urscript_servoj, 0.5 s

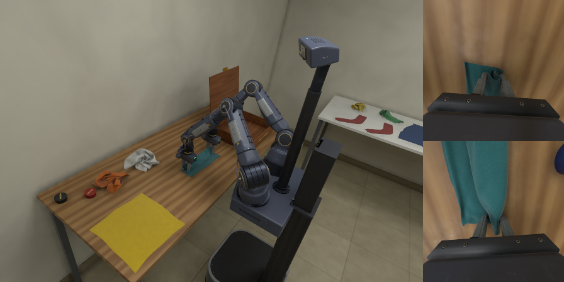R joints -3 55 2 92 -35 40 -58, 509 -148 17, 0 0 -100, 100 0 0, 28. L joints -40 70 -48 90 38 42 -105, 511 102 18, 0 0 -100, 100 -1 0, 28. Torso joints 592. Base. Camera -204 1045 1006, 43 -72 -55, -82 -57 11
servoj([-0.0474, 0.9589, 0.0359, 1.6018, -0.6089, 0.7004, -1.0042]) # right
rq_move(191) # right
servoj([-0.6981, 1.2223, -0.8292, 1.5645, 0.6665, 0.7398, -1.8344]) # left
rq_move(189) # left
set_torso([0.592])
set_base([0.000, 0.000, 0.0000])

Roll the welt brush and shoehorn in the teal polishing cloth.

servoj([-0.0516, 0.9163, 0.0487, 1.6123, -0.5967, 0.7351, -1.0128]) # right
servoj([-0.7210, 1.1846, -0.8487, 1.5744, 0.6424, 0.7711, -1.8200]) # left
set_base([0.000, 0.000, -0.0003])
